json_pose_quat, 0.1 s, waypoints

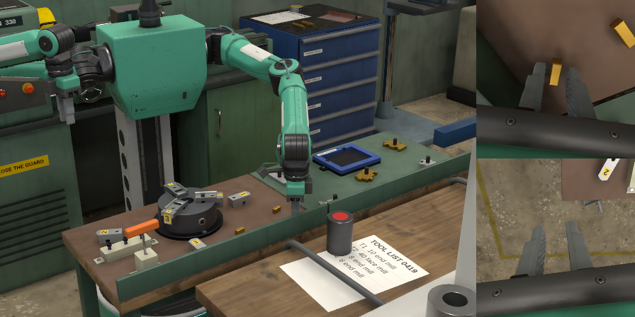R 502 -404 315, 0 0 -100, 97 25 1, 23. L 798 117 20, 0 0 -100, -85 53 0, 23. Camera 2175 -732 937, -82 40 -42, 45 89 -3
{"right": {"position": [0.502, -0.404, 0.315], "rotation": [0.001, 0.613, 0.790, 0.003], "gripper": 0.023}, "left": {"position": [0.798, 0.117, 0.020], "rotation": [0.001, 0.486, -0.874, -0.001], "gripper": 0.023}}

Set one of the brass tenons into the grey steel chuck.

{"right": {"position": [0.503, -0.405, 0.315], "gripper": 0.024}, "left": {"rotation": [0.001, 0.483, -0.875, 0.001], "gripper": 0.024}}
